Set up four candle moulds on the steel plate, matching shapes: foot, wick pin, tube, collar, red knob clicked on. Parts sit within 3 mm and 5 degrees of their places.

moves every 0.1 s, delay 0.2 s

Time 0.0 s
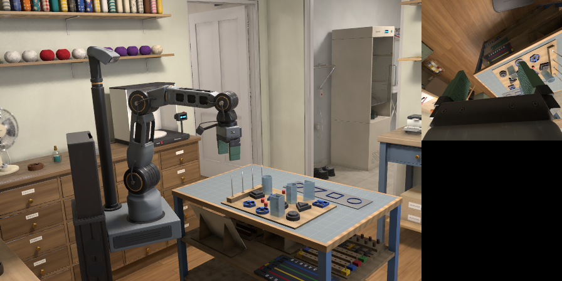C512 R512593601501600500465501594094e433544636

hold
R500497500
R500490500e500491500
R500482500e500482500
R500477500e500478500
R500476500e500479500
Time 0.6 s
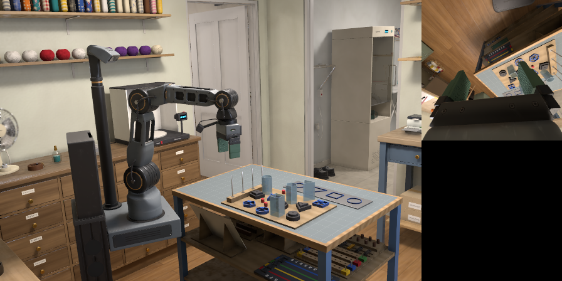C512 R512590601501600499465501594094e433543636

R500480500e500480500
R500486500e500481500
hold
hold
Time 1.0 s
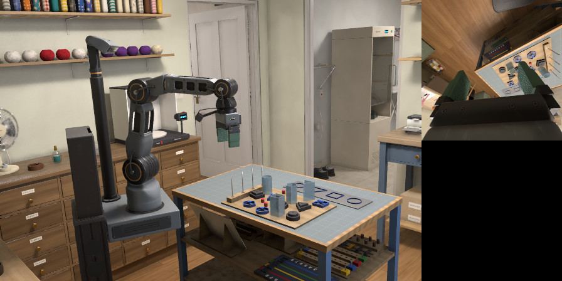C512 R512581601501600500465501594094e433533636

hold
hold
hold
B500500499
B499500495
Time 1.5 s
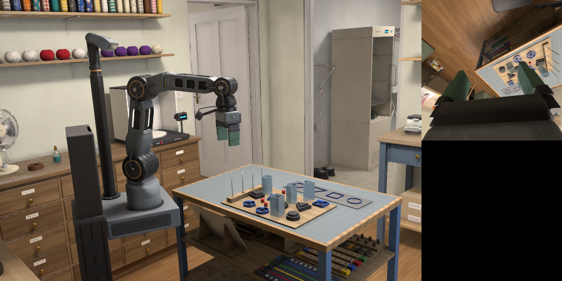C512 R511580601501600500465501594094e433531636

B498500487
B496500476
B494500468
R500500499 B493500460
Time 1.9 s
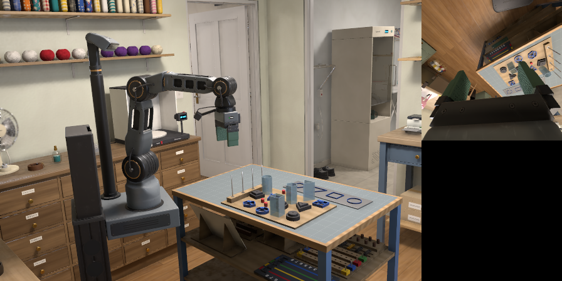C512 R510580599501600499467501595094e433531636

B492500453
B491500445
B489501440
R499500500 B488501434
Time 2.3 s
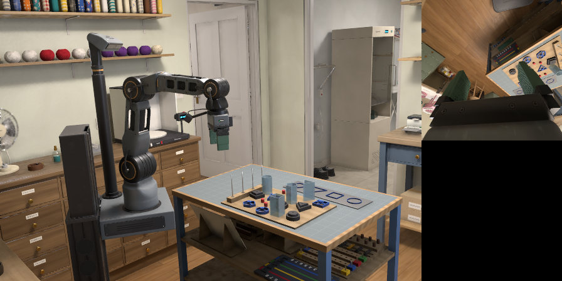C512 R502580585501600499479501598094e430531632

B487501430
B487501425
B486501421
B485501418
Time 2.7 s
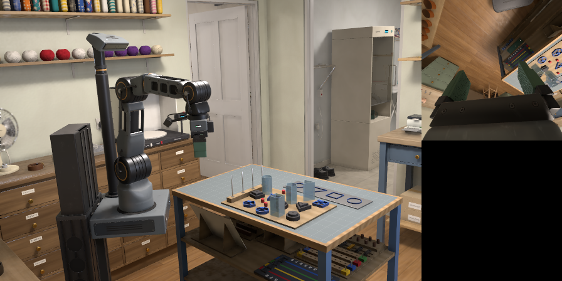C512 R485580566500600499499501600094e424531627

B485501417
B485501416
R500500499 B485501415
B486501418
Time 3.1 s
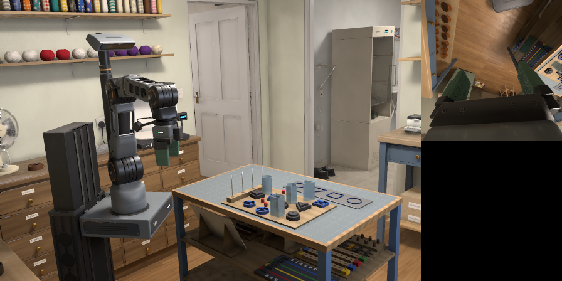C512 R459580549500600499523501597094e416531622

B486501419
B486501422
B486501425
B488501430
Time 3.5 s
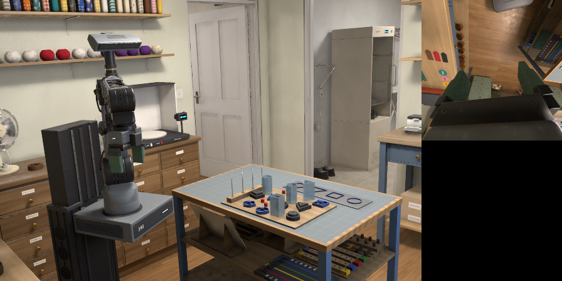C512 R431580537500600499546501589094e406531619

B489501435
R501500500 B490501441
B490501447
B492501456
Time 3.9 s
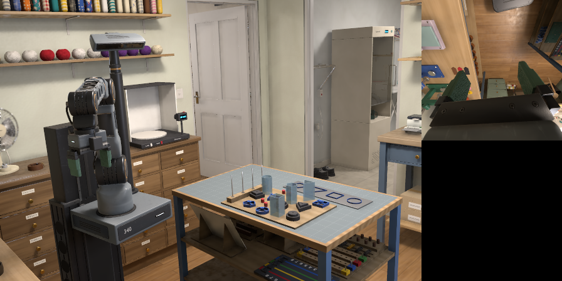C512 R405580533500600499564501577094e397531619

R502500500 B493501463
B495501472
B496501480
B498501488
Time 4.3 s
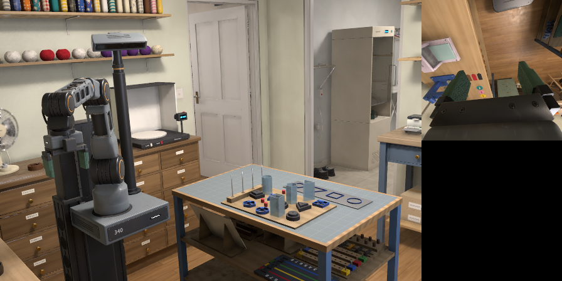C512 R389580534500600499573501568094e391531619

R501500500 B501501495
B510501500
R501500500 B524501500
B539500498
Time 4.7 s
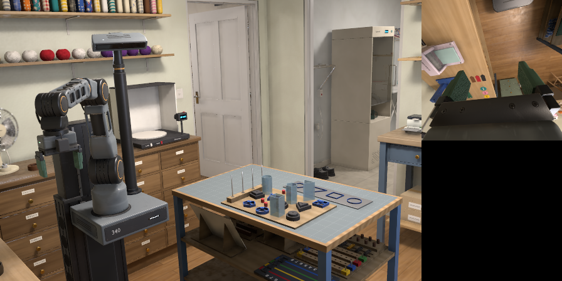C512 R385580534500600499575501566094e390531620

B550500495
B557500496
B558500498
B557500498
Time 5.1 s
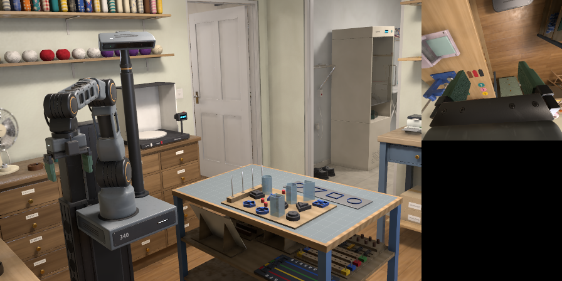C512 R398580521500600499575501567094e400531609

B551500498
B541500498
B527500498
B512500498
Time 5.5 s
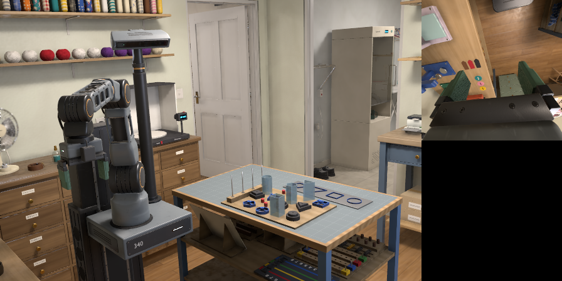C512 R414581503500600499575501566094e416531591

hold
hold
hold
hold
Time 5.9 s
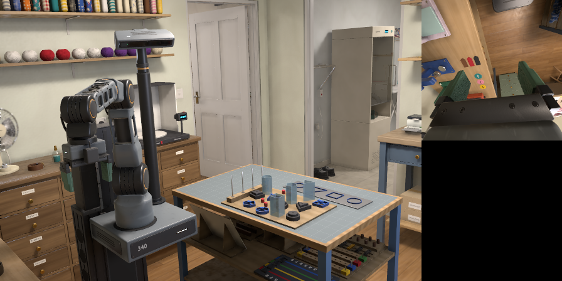C512 R415580500500600499575501566094e420531585

hold
hold
hold
hold
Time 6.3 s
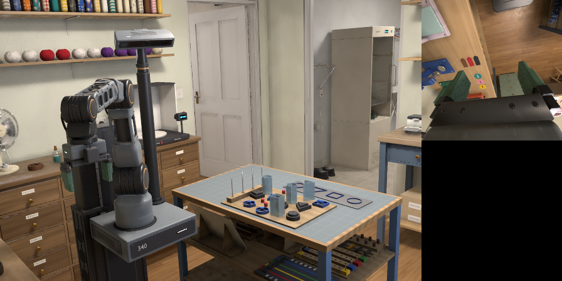C512 R416580500500600499575501566094e420531586

hold
B500500501
B502500505
B504500512
B506500520
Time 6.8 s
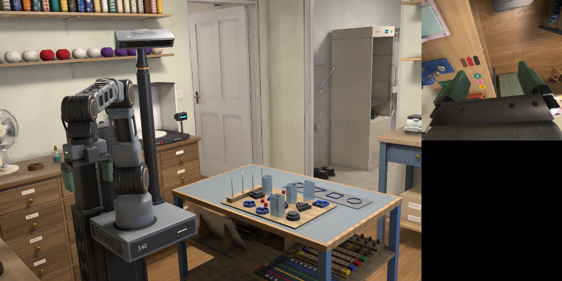C512 R416580500500600499575501566094e420531586

B507500527
B509500533
R501500500 B512500539
B514501545
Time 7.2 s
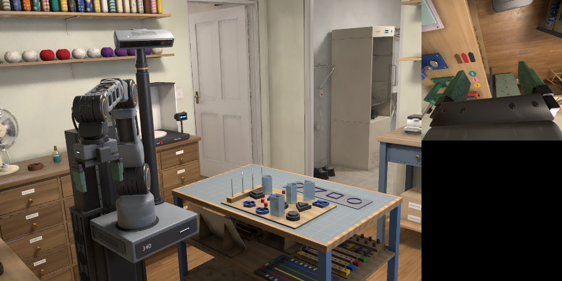C512 R425580499500600499570501571094e423531584

B515501551
B517501556
B518501561
B519501566
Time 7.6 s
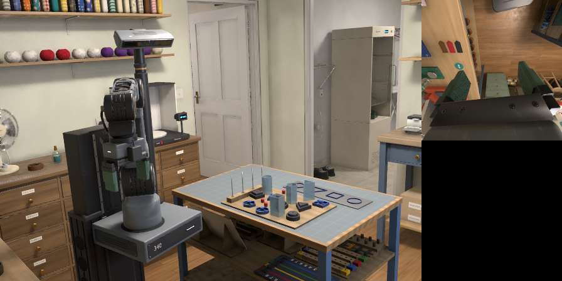C512 R445580498500600499560501580094e430531582

R501500500 B521501570
B522502573
R501500500 B523502578
B523502579
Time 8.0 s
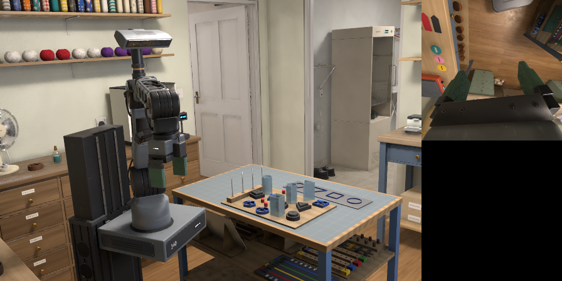C512 R473580501500600499542501591094e441531581

B524502580
B525502582
B525502585
B525502585
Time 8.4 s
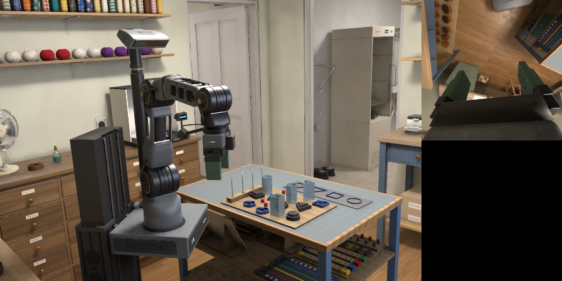C512 R505580512500600499519501598094e454531582

B525502584
B525502584
B525502584
B524502581
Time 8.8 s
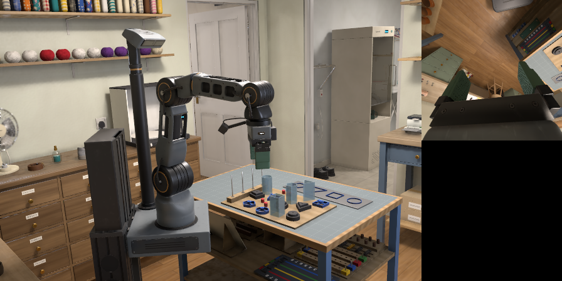C512 R535580532500600499494501600094e468531587

B523502578
B522502577
B521502573
B520502569
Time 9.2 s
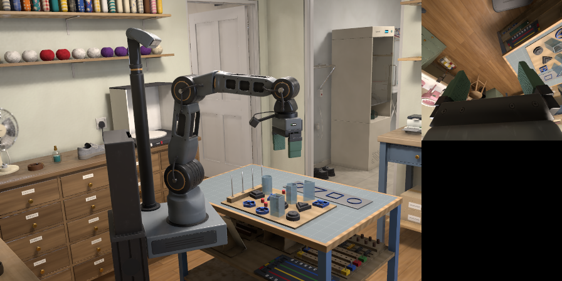C512 R557580557501600500470501595094e479531594

B520502565
B518502559
B516502554
B514502549
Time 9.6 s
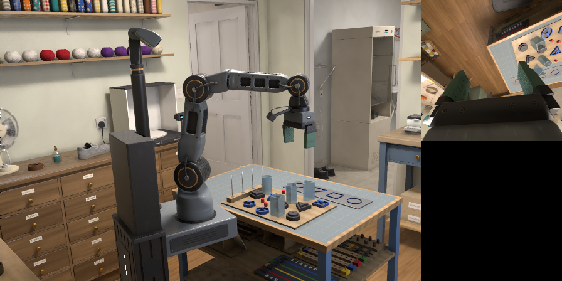C512 R571580582501600500451501587094e488531603

B513502543
R500500499 B511501537
B509501530
B506501524
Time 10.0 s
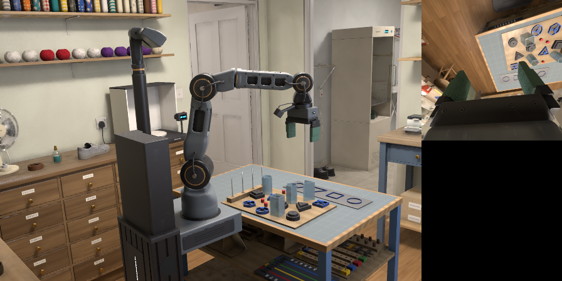C512 R578580601501600500439501579094e492531610

B505501519
B503501513
R500500499
hold
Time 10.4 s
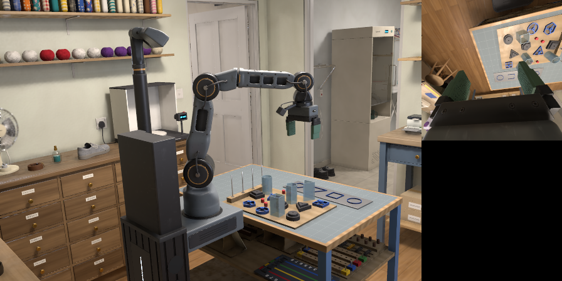C512 R580580609501600500434501575094e494531614

hold
hold
R500500501500501500500 B500500500
R499499502499505502500
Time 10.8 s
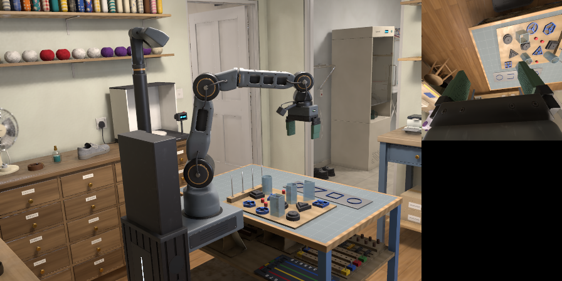C512 R580580610501600500434501575094e494531614

R498500505497511504471
R497510509495518507500
R496522512494524509500
R495530514495527510500
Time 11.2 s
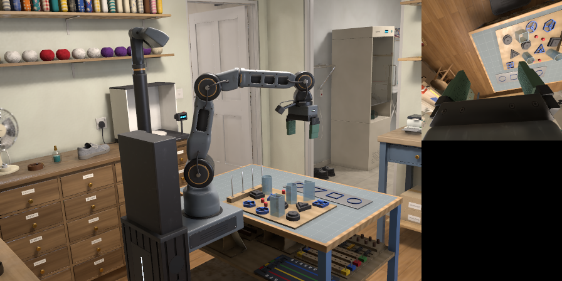C512 R579582612495600496446500584094e496531614

R495532514496527511500
R495533515497528512500
R495535516499528512500
R495537517500528512500
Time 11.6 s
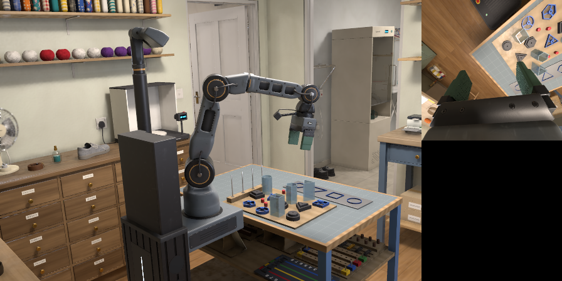C512 R577593617479598495479500598084e502532615

R495537517501528512500
R495538517502528512500
R496539517503528511500
R496542518505528511500
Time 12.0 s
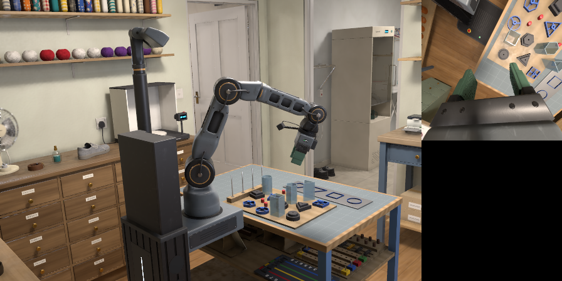C512 R575610624462592508520500598065e512536616

R497545518506527510500
R497548517506526509500
R498549515506523508500
R499549512506519506500
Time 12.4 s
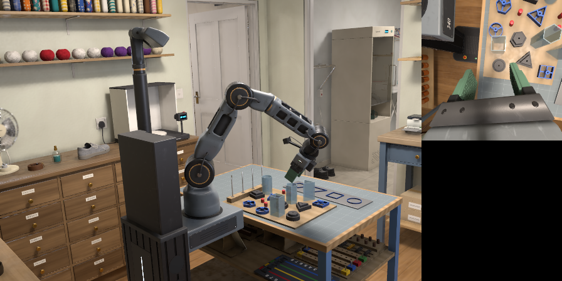C512 R574629632456584531558500582065e522541615

R500546509505514504500
R499537506503508502500
R500526502501504500500
R500515500
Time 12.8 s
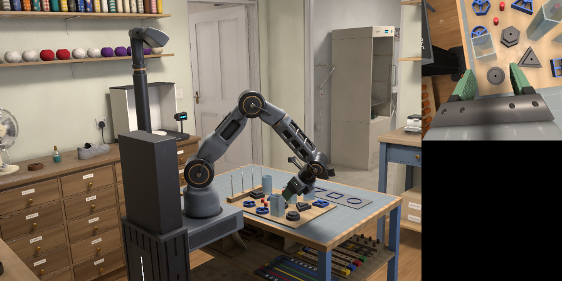C512 R573649637459577549577500564065e533548614

R500507500
hold
hold
hold
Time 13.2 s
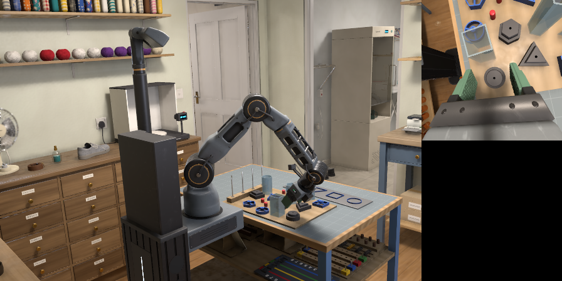C512 R573655637460577550578500562065e537552613

R500507500
R500515500
R501521500
R501522500
R500519500
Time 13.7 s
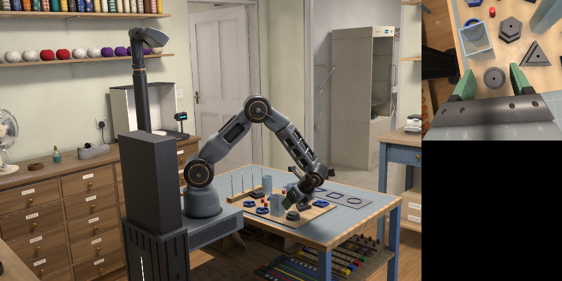C512 R573658637460577550578500563065e539554613

R500514500
R500508500
R500503500
hold
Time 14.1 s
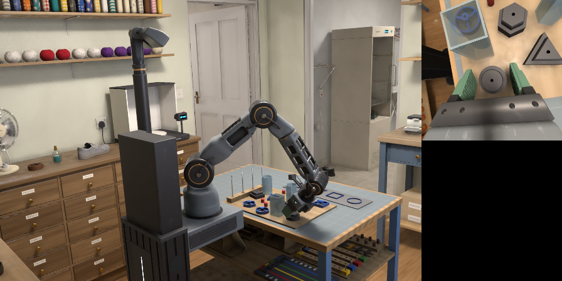C512 R573666637460577550578500563065e543559613

hold
R500500500500500500460
R500500500500500500460
R500500500500500500460
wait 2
R500500500500500500460
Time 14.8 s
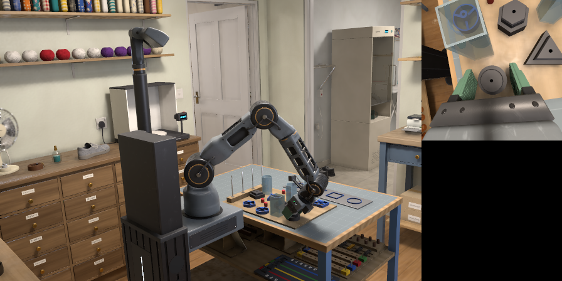C512 R573667637460577550578500563060e544559613

R500500500500500500490
R500500500500500500490
R500500500500500500490
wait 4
R502490501
R505480503500502500500
R515477508500507500500
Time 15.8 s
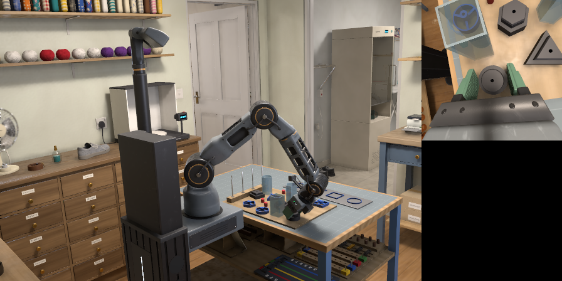C512 R573667637460577550578500563055e544559613

R527479513500513500500
R535485517501516500500
R538490518501518500500
R539494519500518500500
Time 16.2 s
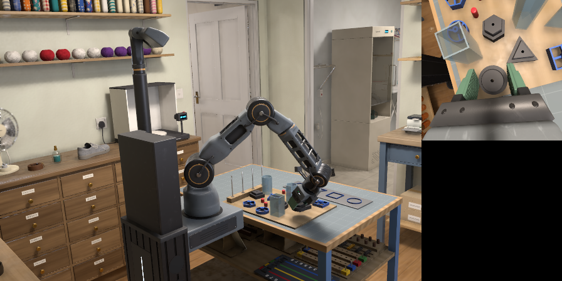C512 R582658641467577555586500552055e541556614

R539496518500518500500
R539498518500519500500
R539500517500519499500
R539500518500519499500
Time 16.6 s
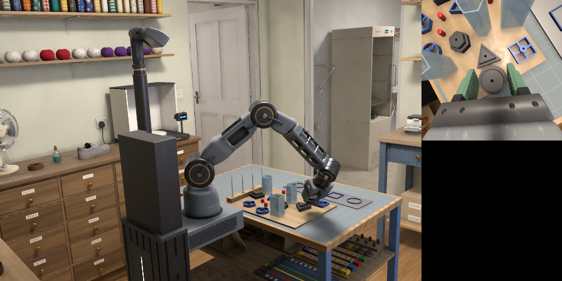C512 R598655649482577562596500528055e544559616

R538501517500519500500
R538502517500519500500
R538503517500518499500
R538503517500518499500
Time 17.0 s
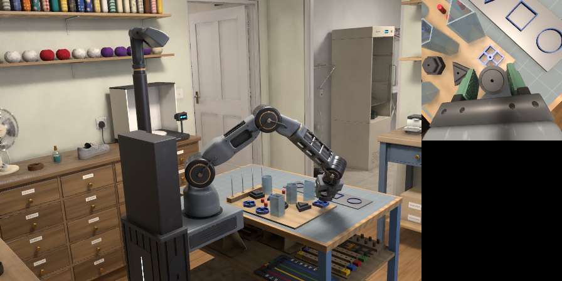C512 R615655656500576564600500500055e547564619

R538503516500519500500
R538504516500519500500
R538506515500519499500
R537508515500518499500
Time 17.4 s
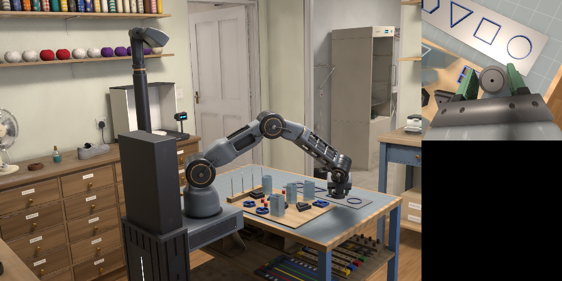C512 R631656664517576562596501473055e551570623

R534510514500517499500
R526513511500513499500
R517515507500509499500
R508512503
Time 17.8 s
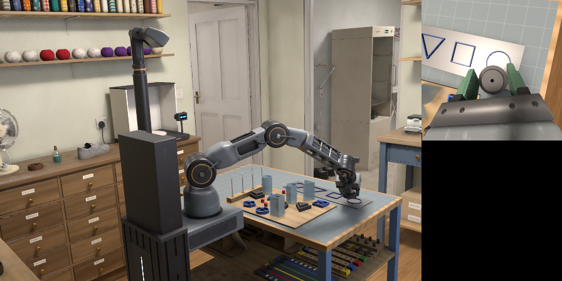C512 R645659670532576557587500450055e555580627

R503506500500502500500
hold
hold
hold
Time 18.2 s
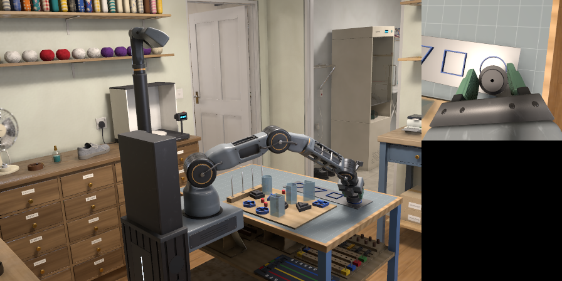C512 R649663671536576555584500445055e557586629

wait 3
R503501506500498500500
R507503511500497500500
R507505512
R505505508500499500500
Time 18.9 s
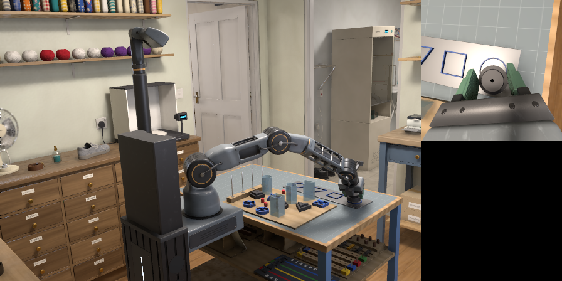C512 R649664673535576555585500447055e557587629

R502503503
R501502501
R500502500500501500500
R500502500500503500500
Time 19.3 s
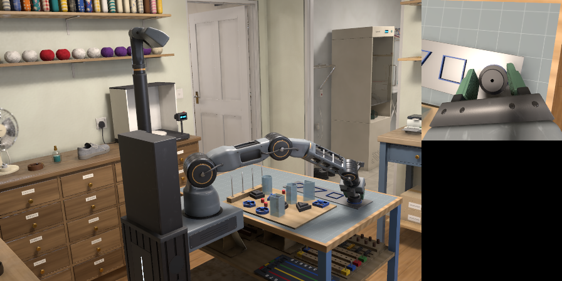C512 R651666675534576555585500448055e558594631

R500502499500508500500
R501502499500514500500
R500502499500516501500
R500503499500515501500
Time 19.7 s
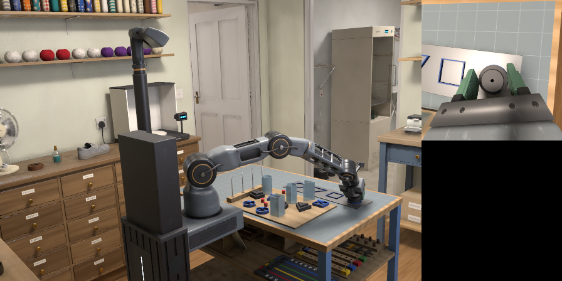C512 R652666675541576551579499438055e557591632

R501504499500509500500
R501503500
R500502500500501500500
hold
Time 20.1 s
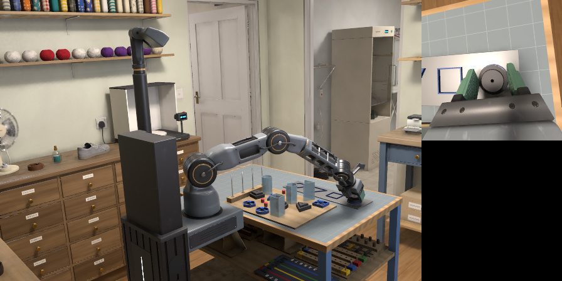C512 R652667675547576545569500428055e556588633

hold
hold
R500500500
hold
hold
hold
R500500500500500500510
R500500500500500500509
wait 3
